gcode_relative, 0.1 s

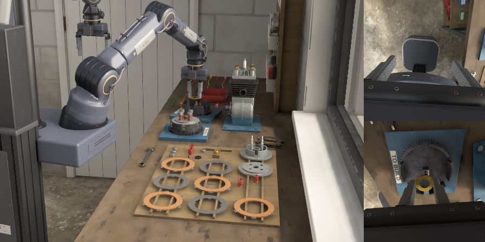R 603 -368 96, 0 0 -100, 0 -100 0, 33. L 378 -20 291, 0 0 -100, 0 -100 0, 110. Base. Camera -1390 -1011 668, 90 31 -31, 33 -94 0

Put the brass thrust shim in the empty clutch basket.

T1 G91 G1 X0.8 Y0.4 Z-0.4 A0.0 B0.0 C0.0 S26.8
